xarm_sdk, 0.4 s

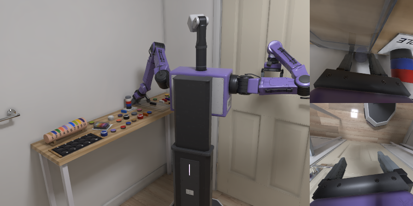R 321 -368 279, 0 0 -100, 0 100 0, 94. L 375 655 25, 23 64 -73, -94 34 0, 48. Base. Camera -1475 -447 756, 85 42 -33, 43 -90 -5
right.set_servo_cartesian([321.4, -368.0, 278.9, 180.0, 0.1, 180.0])
right.set_gripper_position(850)
left.set_servo_cartesian([374.6, 654.6, 24.5, 179.9, 43.0, -109.7])
left.set_gripper_position(435)
base.move(0.0, 0.0, 0.0)

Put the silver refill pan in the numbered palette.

right.set_servo_cartesian([321.5, -368.0, 278.8, 180.0, 0.0, 180.0])
left.set_servo_cartesian([374.7, 654.7, 24.2, 179.9, 43.1, -109.7])
left.set_gripper_position(263)
